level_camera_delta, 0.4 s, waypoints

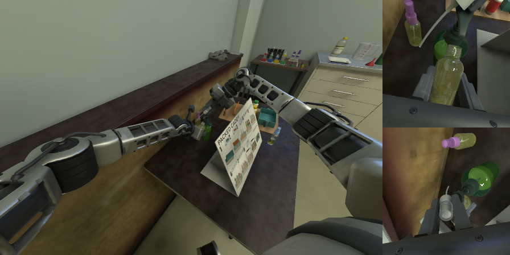R 74 343 514, -64 77 2, 77 64 -2, 21. L 43 436 464, 46 68 57, 79 -3 -61, 38. Base. Head -19 41. Camera 527, 0 66 75, 100 0 0

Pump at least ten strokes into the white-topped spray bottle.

R502533500500500500479 L500500500500500500462 B500500500
